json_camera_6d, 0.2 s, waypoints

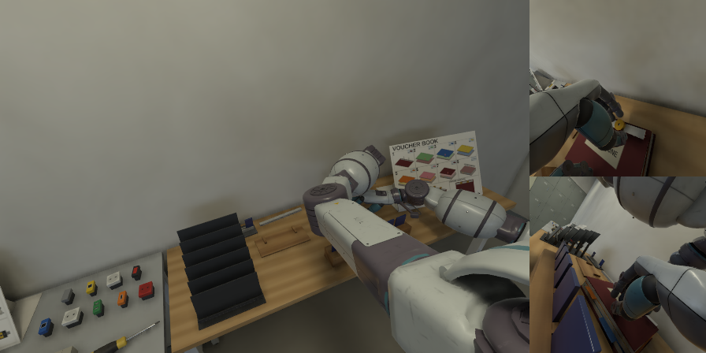R 377 159 1064, -48 65 59, -85 -51 -12, 6, tips 21 45 153, 33 71 155, 9 72 154. L 335 91 1159, 8 84 54, 95 10 -30, 32, tips 22 -32 153, 34 -83 155, 9 -84 155. Base. Camera 822, -10 -83 -55
{"right": {"position": [0.377, 0.159, 1.064], "rotation": [-0.222, 0.559, -0.799, -0.849, -0.513, -0.123], "gripper": 0.006, "thumb": [0.021, 0.045, 0.153], "index": [0.033, 0.071, 0.155], "middle": [0.009, 0.072, 0.154]}, "left": {"position": [0.335, 0.091, 1.159], "rotation": [0.304, -0.541, 0.784, 0.949, 0.100, -0.299], "gripper": 0.032, "thumb": [0.022, -0.032, 0.153], "index": [0.034, -0.083, 0.155], "middle": [0.009, -0.084, 0.155]}, "base": [0.000, 0.000, 0.000]}

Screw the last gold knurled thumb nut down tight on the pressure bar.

{"right": {"position": [0.377, 0.164, 1.069], "rotation": [-0.233, 0.559, -0.796, -0.845, -0.522, -0.119], "gripper": 0.016, "thumb": [0.017, 0.035, 0.155], "index": [0.034, 0.071, 0.155], "middle": [0.009, 0.071, 0.154]}, "left": {"position": [0.335, 0.097, 1.165], "rotation": [0.310, -0.541, 0.782, 0.947, 0.101, -0.306], "gripper": 0.023, "thumb": [0.022, -0.036, 0.153], "index": [0.034, -0.077, 0.155], "middle": [0.009, -0.080, 0.155]}, "base": [0.000, 0.000, 0.000]}
